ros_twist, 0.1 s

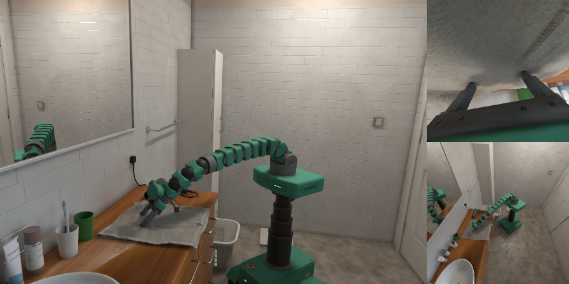R 953 22 201, 66 -22 -71, 33 95 1, 100. Camera 1345 1153 799, -55 -81 -20, -83 55 3

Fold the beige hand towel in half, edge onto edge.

twist: {linear: {x: 0.008, y: -0.005, z: -0.002}, angular: {x: 0.00, y: 0.00, z: 0.00}}
gripper: {position: 0.100}
